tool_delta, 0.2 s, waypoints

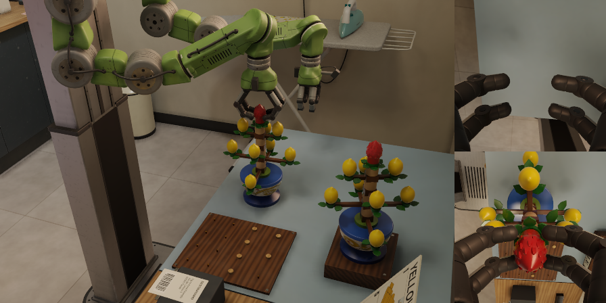R 55 632 1203, 0 100 0, 96 0 -29, 23, tips 19 -20 131, 18 20 131, -18 19 131, -18 -20 131. L 226 729 1445, 0 100 0, -31 0 -95, 42, tips 18 29 131, 18 -29 131, -18 -29 131, -18 29 131. Base. Camera 899, -3 52 85, 100 5 0

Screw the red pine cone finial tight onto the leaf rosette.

R500501500499501446501t500500500i500500500m500500500r500500500 L500500500500500500499t500499500i500500500m500499500r500500500 B500500500
